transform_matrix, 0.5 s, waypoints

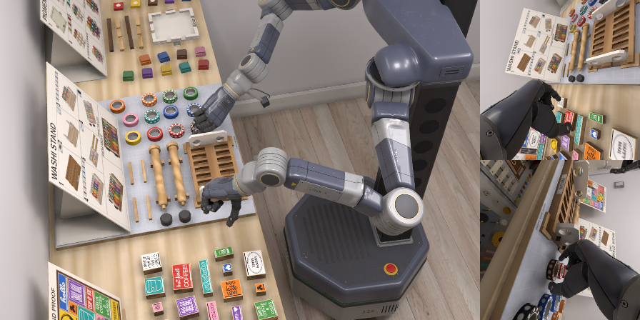R 537 -54 36, 68 -26 -68, 36 93 0, 33, tips 15 14 125, 15 80 125, 6 44 74, -10 40 66, -21 39 59. L 521 369 161, 22 26 -94, -75 66 0, 34, tips 15 -13 124, 15 -80 126, 6 -44 74, -10 -40 66, -21 -39 60. Base. Camera 567 1299 1476, -7 -64 -77, -99 13 -2
right matrix: -0.634 0.362 0.684 0.537 0.249 0.932 -0.263 -0.054 -0.732 0.004 -0.681 0.036; gripper: 0.033; thumb: 0.015 0.014 0.125; index: 0.015 0.080 0.125; middle: 0.006 0.044 0.074; ring: -0.010 0.040 0.066; little: -0.021 0.039 0.059
left matrix: -0.619 -0.753 0.223 0.521 -0.707 0.658 0.258 0.369 -0.341 0.002 -0.940 0.161; gripper: 0.034; thumb: 0.015 -0.013 0.124; index: 0.015 -0.080 0.126; middle: 0.006 -0.044 0.074; ring: -0.010 -0.040 0.066; little: -0.021 -0.039 0.060
base: 0.000 0.000 0.000

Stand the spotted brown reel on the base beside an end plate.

right matrix: -0.634 0.361 0.684 0.537 0.248 0.932 -0.263 -0.054 -0.732 0.003 -0.681 0.028; gripper: 0.023; thumb: 0.016 0.020 0.125; index: 0.015 0.071 0.126; little: -0.021 0.039 0.060
left index: 0.015 -0.081 0.126; middle: 0.006 -0.043 0.074
